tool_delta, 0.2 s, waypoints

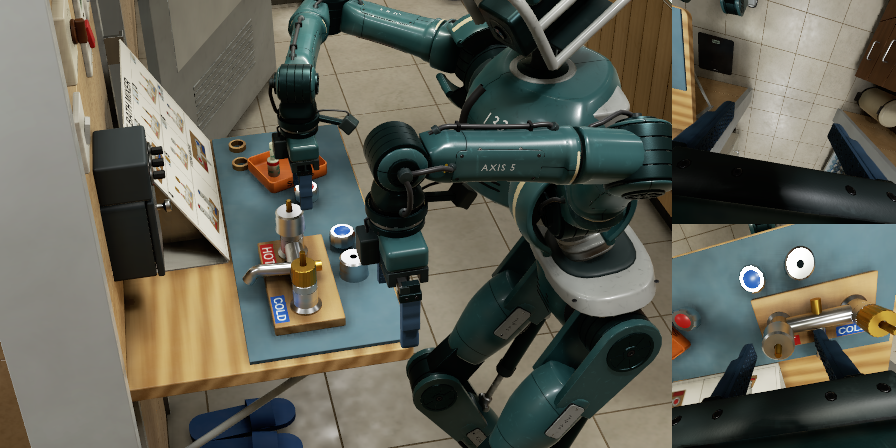R -100 1093 1587, -1 100 -1, 18 0 -98, 68. L 39 867 1015, 0 100 0, 19 0 -98, 110. Base. Camera 1263, -2 59 81, 100 4 0

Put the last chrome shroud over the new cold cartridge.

R534521520500501500500 L500500500 B500500500
